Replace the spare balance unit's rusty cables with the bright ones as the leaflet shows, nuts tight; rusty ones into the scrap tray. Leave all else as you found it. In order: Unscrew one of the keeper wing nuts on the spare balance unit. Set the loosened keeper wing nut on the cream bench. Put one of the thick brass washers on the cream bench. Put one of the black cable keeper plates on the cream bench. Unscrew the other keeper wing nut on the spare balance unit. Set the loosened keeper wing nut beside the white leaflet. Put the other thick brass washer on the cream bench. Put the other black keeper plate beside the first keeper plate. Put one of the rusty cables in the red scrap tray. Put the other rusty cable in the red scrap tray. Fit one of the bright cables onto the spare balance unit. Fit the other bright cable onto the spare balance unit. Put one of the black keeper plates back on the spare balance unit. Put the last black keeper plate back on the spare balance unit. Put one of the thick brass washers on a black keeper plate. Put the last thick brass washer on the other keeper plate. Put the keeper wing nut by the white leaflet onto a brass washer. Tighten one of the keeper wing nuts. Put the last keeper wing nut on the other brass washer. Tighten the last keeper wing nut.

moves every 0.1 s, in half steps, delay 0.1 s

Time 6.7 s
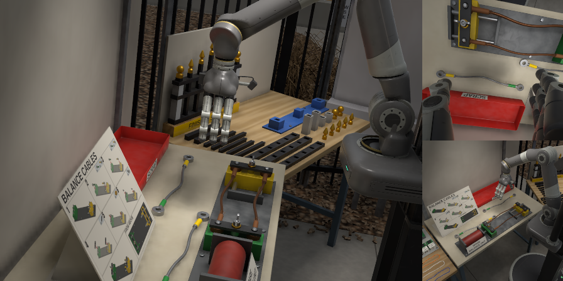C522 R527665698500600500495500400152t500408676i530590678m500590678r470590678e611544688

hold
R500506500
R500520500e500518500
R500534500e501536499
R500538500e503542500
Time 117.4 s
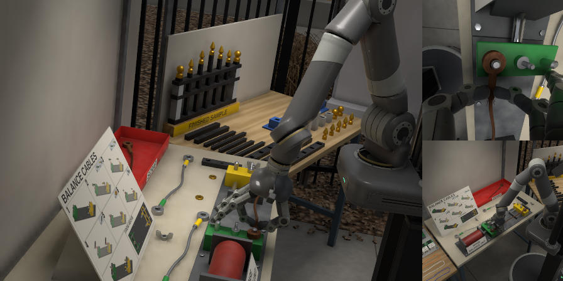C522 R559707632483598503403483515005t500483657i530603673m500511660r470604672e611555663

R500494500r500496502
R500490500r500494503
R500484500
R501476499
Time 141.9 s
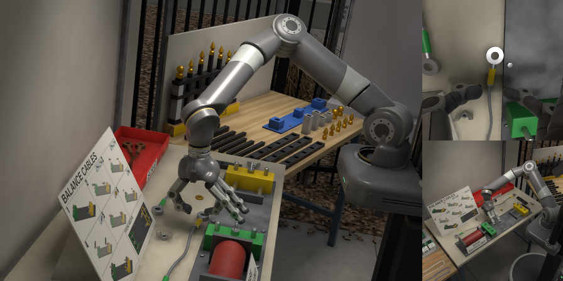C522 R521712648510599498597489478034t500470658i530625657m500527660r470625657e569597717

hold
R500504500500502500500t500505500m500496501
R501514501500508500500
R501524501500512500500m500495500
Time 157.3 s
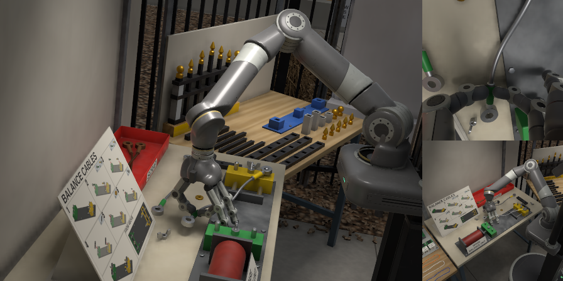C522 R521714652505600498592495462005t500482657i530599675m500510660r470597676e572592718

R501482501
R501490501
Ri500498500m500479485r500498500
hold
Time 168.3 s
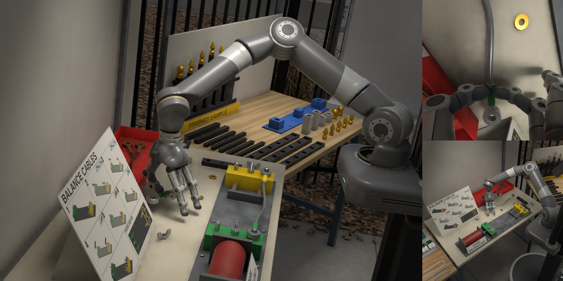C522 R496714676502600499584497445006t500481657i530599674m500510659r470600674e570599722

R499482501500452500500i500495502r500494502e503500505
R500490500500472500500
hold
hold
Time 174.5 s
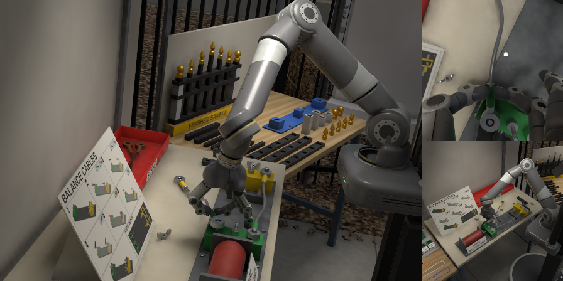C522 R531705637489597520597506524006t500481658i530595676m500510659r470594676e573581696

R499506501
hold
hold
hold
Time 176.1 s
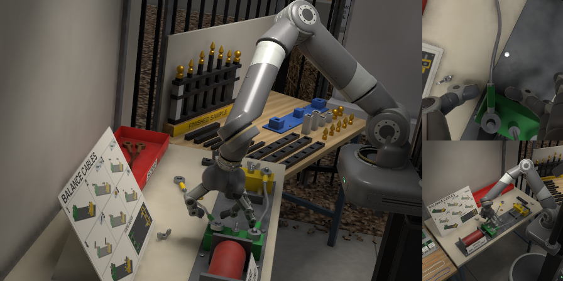C522 R530706637489597520597506524045t500464659i530617663m500533660r470612667e572582696

Rr500512491
Rt500500499i500503498r500514488
Rr500514488
R503500500499500499500r500515486
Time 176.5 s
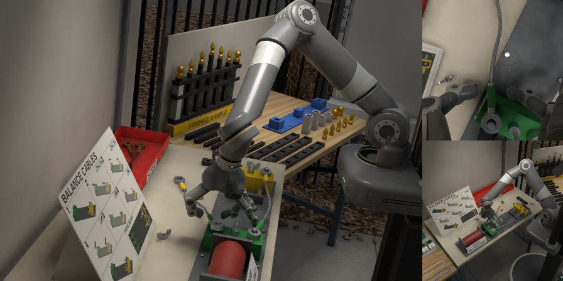C522 R530706637489597520597506524048t500463658i530625657m500534660r470619661e572582696

hold
R506488500r500513487
R506468500
R504448504500514497500r500511488
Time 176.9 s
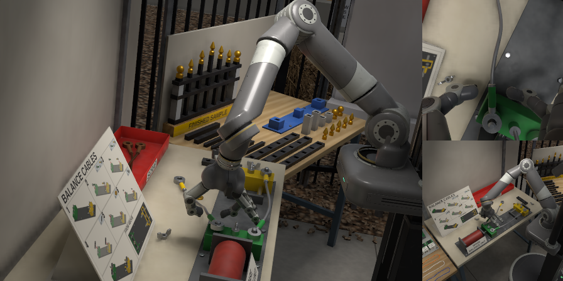C522 R530705637488597520597507524048t500463657i530625657m500534660r470625657e573581696

R501436511498538496500e522480509
R494444519497560495500r500504496e513488512
R489466528497576495500r500496504e504498511
R488484532497582495500r500494506e497506513
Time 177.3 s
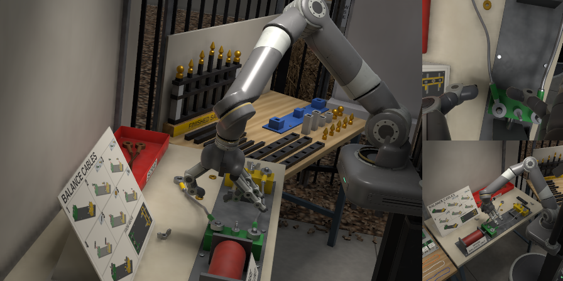C522 R530694639495598520600506498048t500463657i530624657m500534660r470632650e578577698

R489496530496582496500r500494506e495510517
R489500530497580497500r500496504e498510520
R489504533497580497500e502508525
R489506533496580499500e505506531
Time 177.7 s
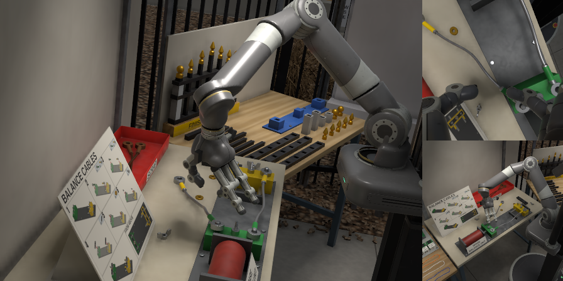C522 R527692647511598515574502432048t500463657i530624657m500534660r470626656e577578702

R491508532494580500500e508504534
R492508533496580502500e512500535
R491508535496580502500
R492508533495580503500
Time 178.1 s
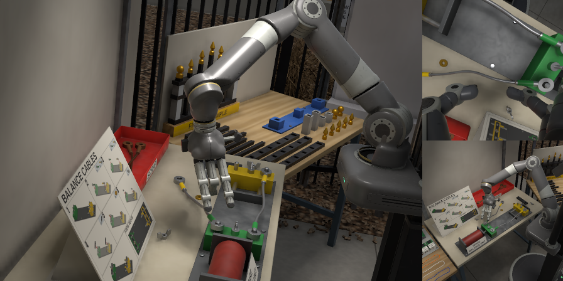C522 R525694654516599503519500402048t500463657i530624657m500534660r470625657e579579709

R493508532496580504500
R493508532497582503500
R492508530496580504500
R493510532498580506500e529482515
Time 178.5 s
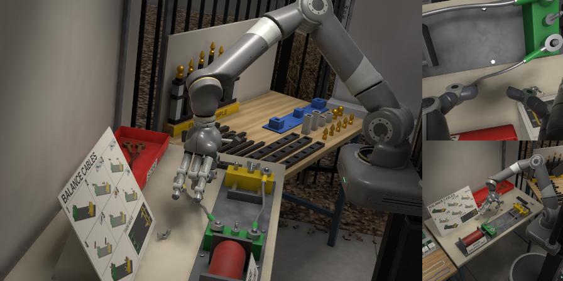C522 R523696661511599491456497410048t500463657i530624657m500534660r470625657e584576714

R495508533499582504500
R495508530499580504500
R492508530500580506500
R493508529502580504500
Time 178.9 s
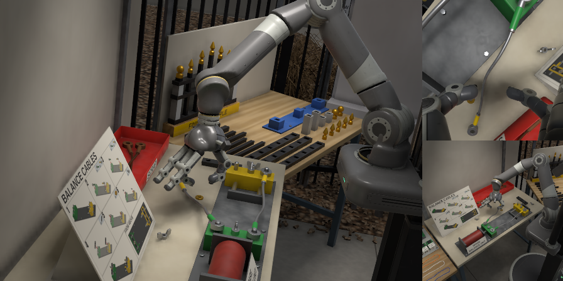C522 R521698668500599487412494454048t500463657i530624657m500534660r470625657e590571716

R493508529502580504500
R493510529503582505500
R493508529504582504500e509480460
R492508527504580504500
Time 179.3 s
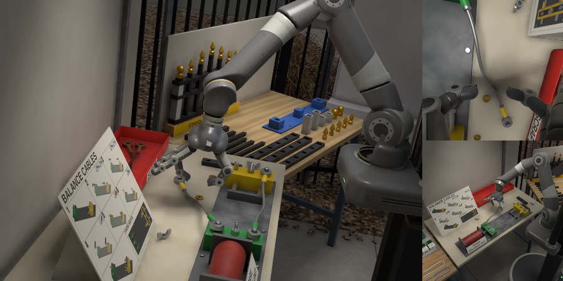C522 R519700674491599491401491508048t500463657i530624657m500534660r470625657e594566708

R490508529506580502500
R493508526504580501500
R492508527504582501500
R492508527506582500500
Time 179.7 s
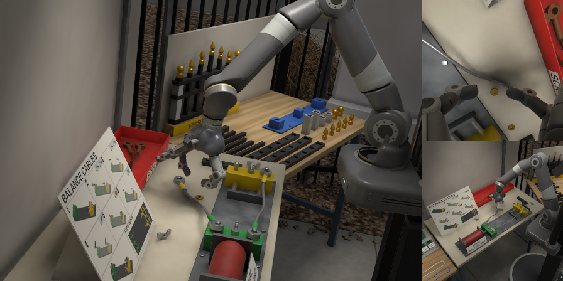C522 R517702680487599501425489565048t500463657i530624657m500534660r470625657e594563698

R490508526507580498500e479510463
R489510528507580498500e474514469
R489510530507582498500e473516470
R490508529505582497500
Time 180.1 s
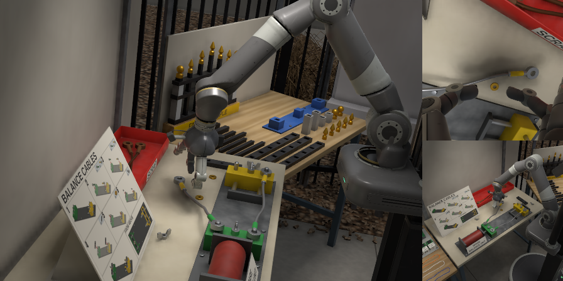C522 R515704688493599513486486598048t500463657i530624657m500534660r470625657e589565690

R490508529505580497500
R489510530503580497500
R489510530503580497500
R489510530502580494500
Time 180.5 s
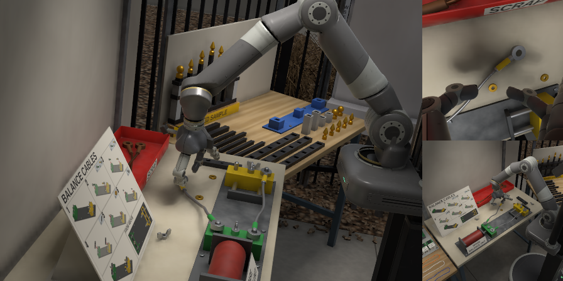C522 R513706695506599516548483586048t500463657i530624657m500534660r470625657e582570686

R489510530501580496500e468534509
R489510530501578496500e473530516
R492508530498572496500
R493504520500552497500
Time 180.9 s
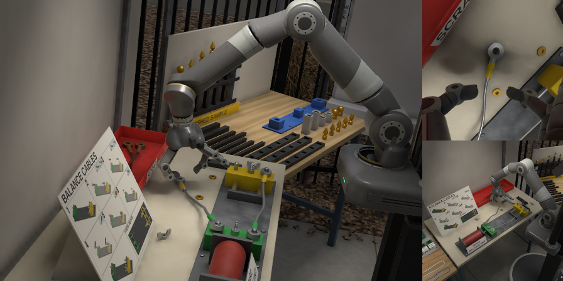C522 R511708700517598511585480548048t500463657i530624657m500534660r470625657e575577687

R496502510500522500500
hold
R501500501500498500500
R500500500
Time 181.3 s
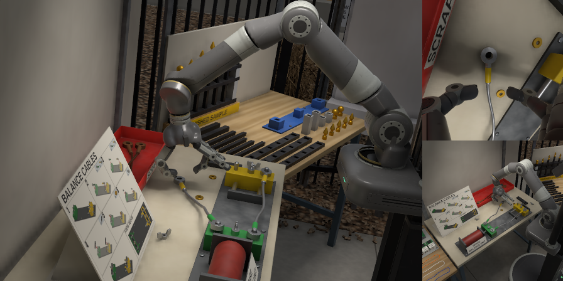C522 R510709703520598506594480527048t500463657i530624657m500534660r470625657e573580688

hold
Rt500505500m500495500
hold
Rm500495500
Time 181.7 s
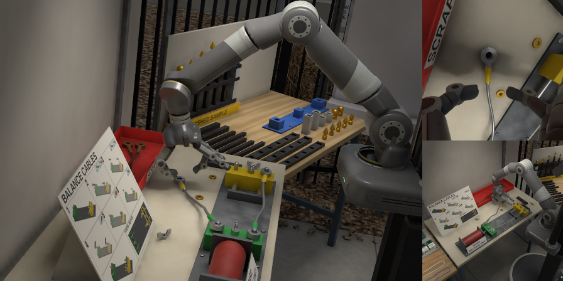C522 R510709703520598506594479527044t500465657i530624657m500532660r470625657e573580688

Rt500506500m500495500
Rt500505500m500495500
Rm500495500
Rt500503500m500495500
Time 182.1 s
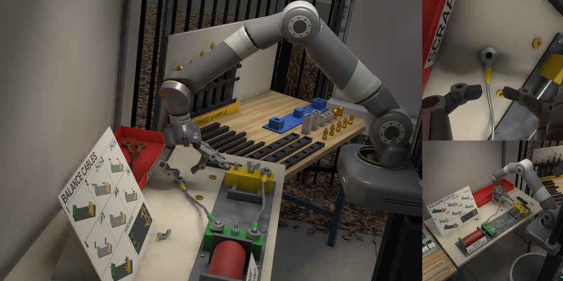C522 R510709703520598506594479527032t500470658i530624657m500526660r470625657e573580688

Rt500503500m500495500
Rt500503500m500495500
Rt500504500m500495500
Rt500504500m500495500
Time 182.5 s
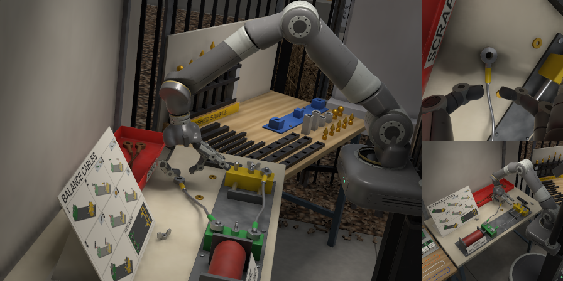C522 R510709703520598506594479527024t500473658i530624657m500521660r470625657e573580688

Rt500504500m500495500
Rt500504500m500495500
Rt500504500m500495500
Rt500504500m500495500
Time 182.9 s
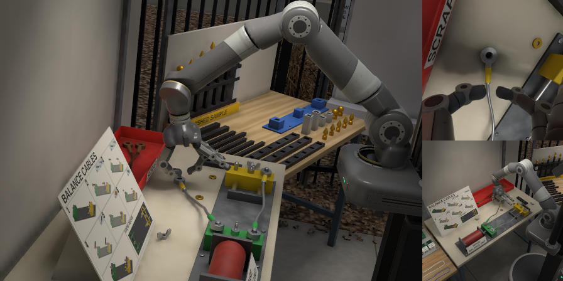C522 R510709703520598506594479527014t500477658i530624657m500515660r470625657e573580688

Rt500505499m500495500
Rt500505499m500495500
Rt500505500m500495500
Rt500504500
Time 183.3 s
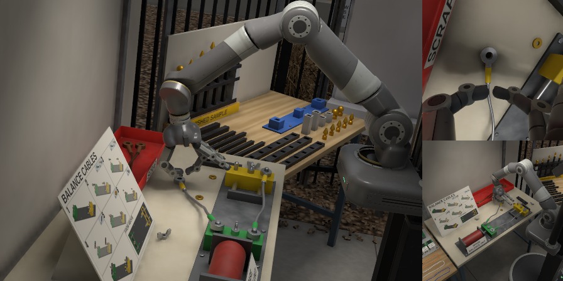C522 R510709703520598506594479527003t500482658i530624657m500509660r470625657e573580688

Rt500505500
R500502500t500505500
R501504499t500505500
R501508499t500502500
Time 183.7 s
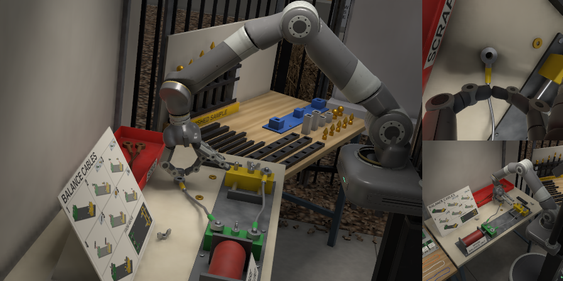C522 R510709703520598506594479527000t500487658i530624657m500507660r470625657e573580688

R500512500t500502498i500499501m500496498r500497503
R501520501i500496503r500494505
R501526501i500495505r500494505
R500532500i500495504r500495504
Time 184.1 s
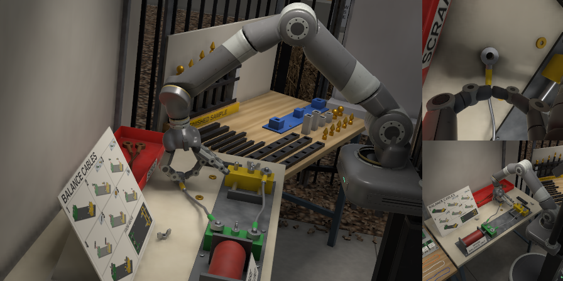C522 R510712703520598506594479527000t500488658i530623659m500507660r470623659e572581688

R500534500i500493505r500494504
R500532500i500494505r500494504
R500524500i500494504r500494504
R500518500t500501499i500495503m500497498r500496503
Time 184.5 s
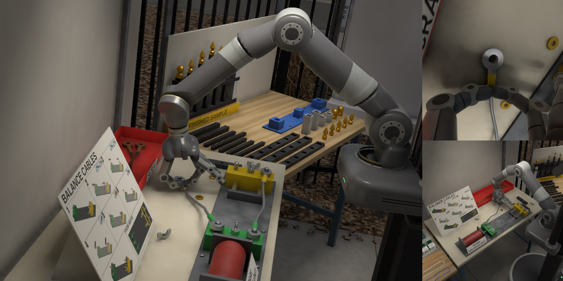C522 R510719703520598506594479527000t500488657i530616664m500507660r470615665e569585688

Rt500505498i500498501m500490495r500498502
R501516501t500510495i500496502m500482490r500496503
Rt500512494i500492505m500478488r500493504
R503514500t500511495m500479489r500493505
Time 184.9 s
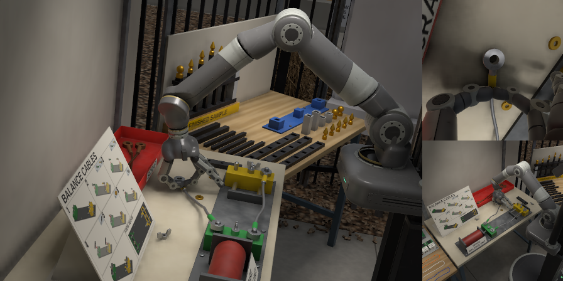C522 R510720703519598506594480527000t500489655i530610668m500507657r470610668e568586688

Ri500492505r500492505
Ri500492504r500493504
Ri500493504r500497502
R503512500i500494503r500498501
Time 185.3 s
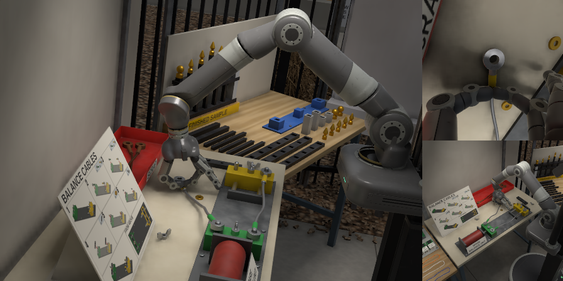C522 R510720703519598506594480527000t500490655i530601673m500507658r470602673e569586688

Ri500496502r500498501
Rr500499500
Rr500499500
R503510500r500498500
Rr500497501
Rr500496502
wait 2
R503508500
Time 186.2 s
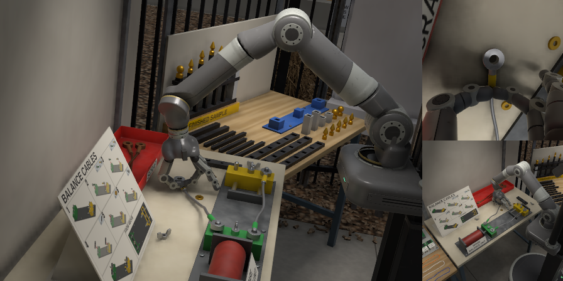C522 R510720703519598506594480527000t500489655i530595676m500507658r470595676e569586688

R503504500
R501500501
R501490501
R500476500
R501466499
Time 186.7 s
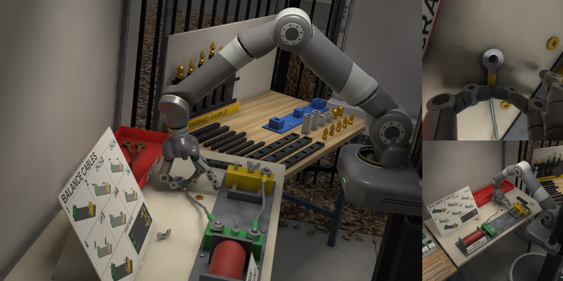C522 R510719703520598506594479527000t500489657i530595676m500506659r470595677e569585688

R501466499
R500472500
R500480500
R499486501
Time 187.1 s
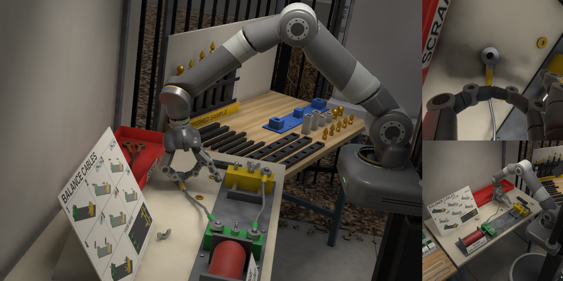C522 R510712703520598506594479527000t500489657i530595676m500506659r470595677e572581687

hold
Rt500508495i500493503m500485490r500495502
Rt500504497i500491504m500491494r500492503
Rt500500499i500491503m500497498r500491504
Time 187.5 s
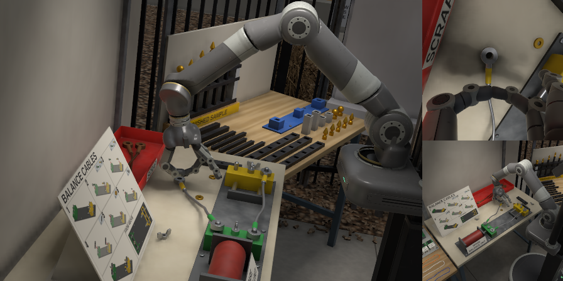C522 R510710703520598506594479527000t500489657i530594677m500506659r470594677e573580687

R501502499500498500500t500498500i500499500m500500499r500498501
R500502500500494500500t500491500i500517492m500510500r500516493
R500502500500492500500t500483501i500530484m500520501r500525487
R500502500500492500500t500482502i500532481m500522501r500532480e501500508
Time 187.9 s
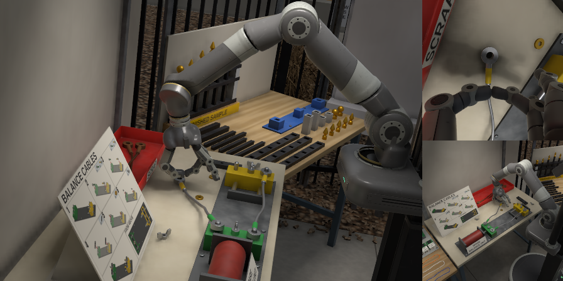C522 R510710703520598506593479529000t500486657i530591678m500508659r470591679e573581687

R500504500500492500500t500487502i500522485m500515501
R501504501500492500500i500512490r500514489
R500502500500492500500t500498500r500507494
R500502500500492500500
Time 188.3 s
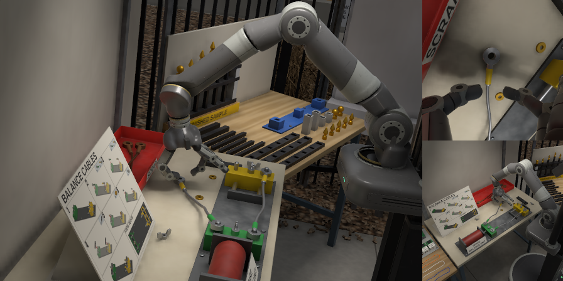C522 R510711703520598508591479535036t500469658i530622659m500528660r470621660e573581688

R500502500
R500502500500498500500t500501500m500499500
Rt500502500
hold
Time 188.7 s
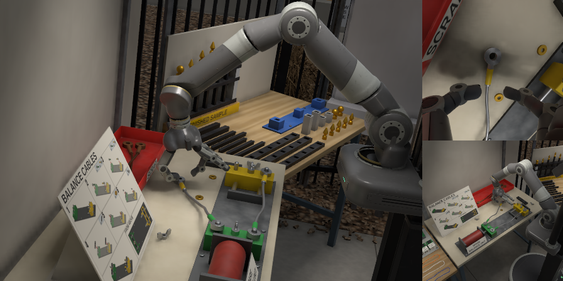C522 R510711703519598508590479539037t500469658i530624657m500529660r470625657e572581688

Rt500501500
R500506500t500505500m500495500
R501516499
R500528500m500495500
R500534500t500503500m500495500
